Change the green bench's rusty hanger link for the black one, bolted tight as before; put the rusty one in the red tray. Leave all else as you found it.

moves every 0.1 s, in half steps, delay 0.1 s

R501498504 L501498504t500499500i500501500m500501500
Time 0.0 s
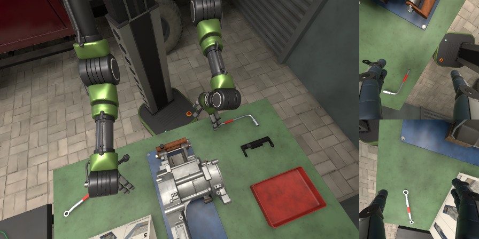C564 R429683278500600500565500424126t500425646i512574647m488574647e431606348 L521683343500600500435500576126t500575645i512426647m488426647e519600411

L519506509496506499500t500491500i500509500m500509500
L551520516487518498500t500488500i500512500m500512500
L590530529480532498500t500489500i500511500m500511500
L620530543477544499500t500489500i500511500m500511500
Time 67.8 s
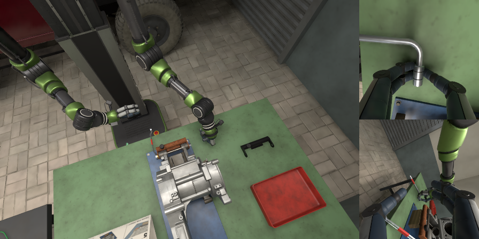C564 R437689356592517536525405480050t500466645i512532646m488533647e328647391 L526723329500600500548500412013t500514643i512484645m488485645e458647404

hold
hold
hold
hold
L499498498
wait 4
Lt500489496i500511496m500510497
Lt500501500i500501500m500501500
Lt500501500i500499500m500499500
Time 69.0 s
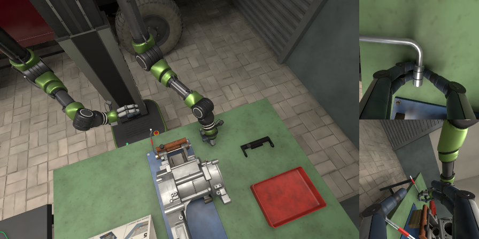C564 R437689356592517536525405480050t500466645i512532646m488533647e328647391 L526723329500600500548500412013t500515643i512484645m488485645e458647404

L499498503t500501500i500498500m500498500
hold
hold
Lt500505500i500494500m500495500
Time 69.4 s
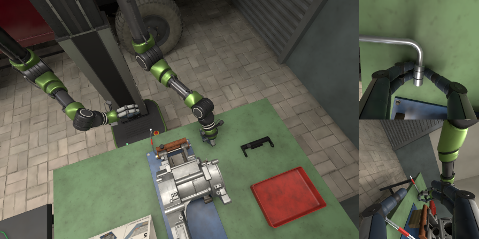C564 R437689356592517536525405480050t500466645i512532646m488533647e328647391 L526723329500600500548500412018t500517644i512482645m488482645e458647404

Lt500508501i500492501m500494501
Lt500509501m500494501
Lt500505501
L498488501t500504501i500495501m500495501
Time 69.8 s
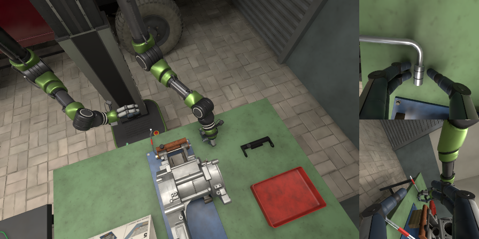C564 R437689356592517536525405480050t500466645i512532646m488533647e328647391 L526723329500600500548500412032t500525645i512476646m488477646e458647404

L498468501i500495501m500494501
R499498503 L498448501i500498500m500496500
L499432503m500499500
L499432503i500501500
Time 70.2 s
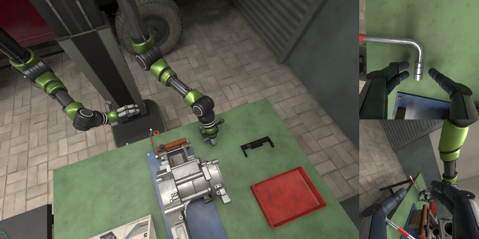C564 R437688356592517536525405480050t500466645i512532646m488533647e328647391 L526717329500600500548500412039t500528646i512472647m488472647e457648405

L499440503i500501500
L498458501
L498476501
hold
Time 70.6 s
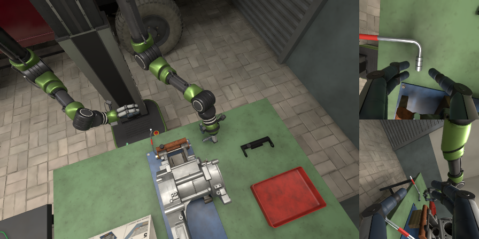C564 R437688356592517536525405480050t500466645i512532646m488533647e328647391 L526708329500600500548500412038t500528646i512473647m488473647e456648406

hold
hold
R490508480487500512500t500504500i500496500m500496500
R481518458472500525500t500512500i500489500m500489500
R473530433457502543500t500507499i500495499m500494499
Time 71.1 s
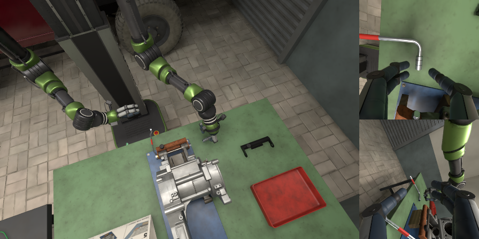C564 R436689356591518536526405481049t500466645i512532646m488532647e328647391 L526708329500600500548500412038t500528646i512473647m488473647e456648406

R467536420449504551500t500502500i500498500m500498500
R463538413442504558500t500502500i500499500m500498500
R460538410441506560500t500513497i500490498m500490498
R460536410439506561500t500502500i500498500m500497500
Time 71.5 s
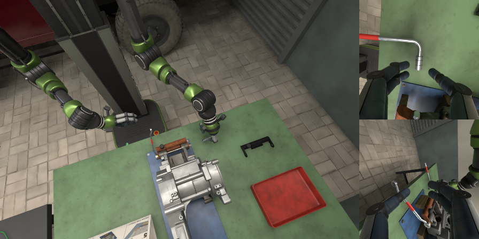C564 R431695343583550526550414505036t500473645i512526646m488526646e331648389 L526708329500600500548500412038t500528646i512473647m488473647e456648406

R458536412439506561500t500505499i500496499m500495499
R458534412439506561500t500512496i500490497m500489497
R459532414439508561500t500501500i500499500m500499500
R461530420442508558500t500495502i500503502m500504502
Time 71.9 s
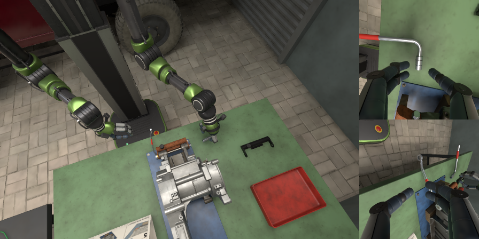C564 R424702328561580501576442529019t500483643i512519645m488518645e334649384 L526708329500600500548500412038t500528646i512473647m488473647e456648406

R464526430448506554500
R470520442455504543500t500495502m500504501
R476516457464504534500
R484510474477502522500
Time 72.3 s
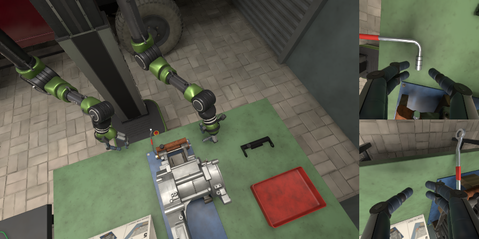C564 R417707314534590473590478538026t500478645i512521647m488521647e340649380 L526708329500600500548500412038t500528646i512473647m488473647e456648406

hold
hold
hold
hold
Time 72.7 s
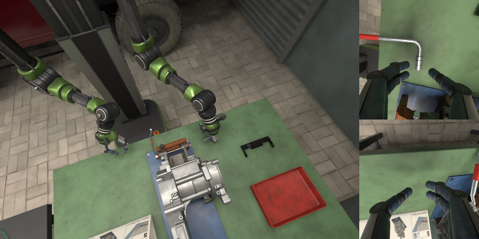C564 R415708311525590464592490539027t500478646i512521647m488521647e342649378 L526708329500600500548500412038t500528646i512473647m488473647e456648406

B500503500
B499513499
B498527497
B497541495
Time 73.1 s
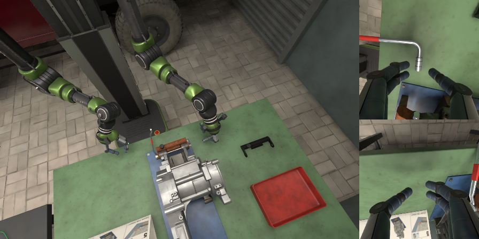C564 R417709311525590464592490539027t500478646i512521647m488521647e343649379 L527707330501600500548500412038t500528646i512473647m488473647e458648406

B497551494
B496557494
B496557494
B496553494
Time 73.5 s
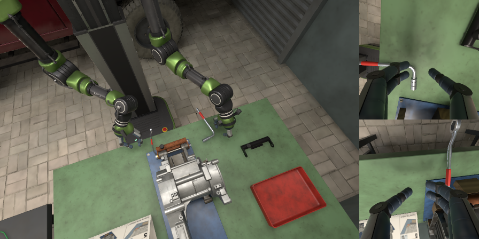C564 R436708320524590464592490537027t500478646i512521647m488521647e361649388 L546708336500600500546500411038t500528646i512473647m488473647e475648413

B497545495
B498534496
B499520498
hold
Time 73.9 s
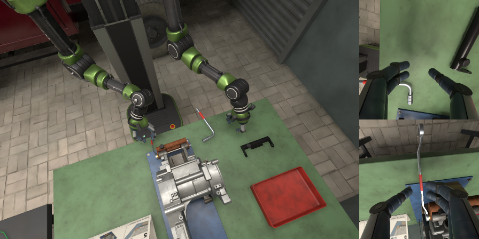C564 R450708327523590463593491536027t500478646i512521647m488521647e377649396 L561708341500600500545500411038t500528646i512473647m488473647e493648420

hold
hold
hold
hold
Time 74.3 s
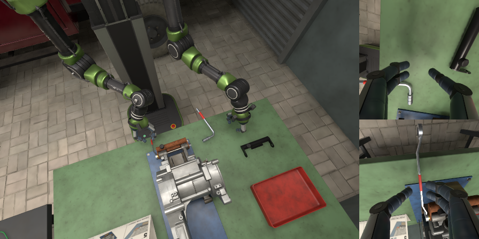C564 R450709326524590464593490536027t500478646i512521647m488521647e379649397 L560707341500600500545500411038t500528646i512473647m488473647e494648420

hold
hold
hold
hold
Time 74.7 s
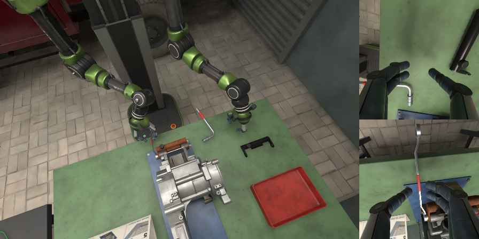C564 R451708327524590463593490536027t500478646i512521647m488521647e379649397 L562708342500600500545500411038t500528646i512473647m488473647e494648420

hold
hold
hold
hold
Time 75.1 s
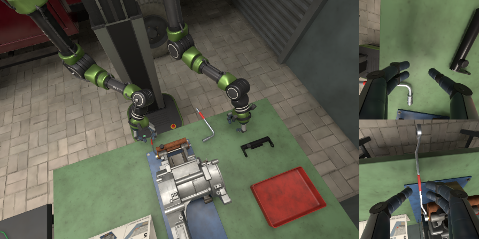C564 R450708327524590463593490536027t500478646i512521647m488521647e379649397 L561708341500600500545500411038t500528646i512473647m488473647e494648420

hold
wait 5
R499506498
R503514495
R503524491
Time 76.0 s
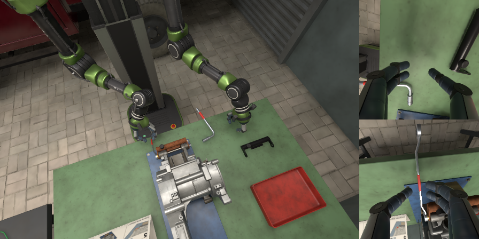C564 R450709327524590463593490536027t500478646i512521647m488521647e379649397 L561708341500600500545500411038t500528646i512473647m488473647e494648420

R505530490
R505530488
R505526490
R504520492
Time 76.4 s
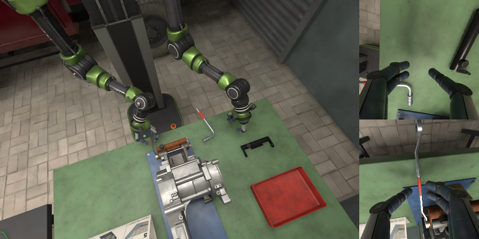C564 R451713325524590463593490536027t500478646i512521647m488521647e381649395 L561708341500600500545500411038t500528646i512473647m488473647e494648420

R503516495
hold
hold
hold
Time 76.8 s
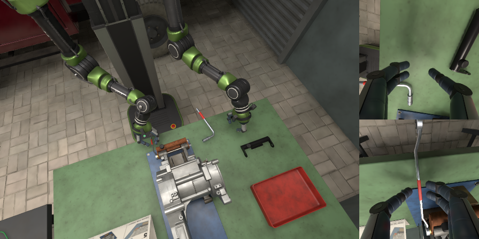C564 R452716324524590463593490536027t500478646i512521647m488521647e383649394 L561708341500600500545500411038t500528646i512473647m488473647e494648420

Rt500505500i500496500m500496500
Ri500495500m500495500
Ri500495500
Rt500507498i500494499m500495499
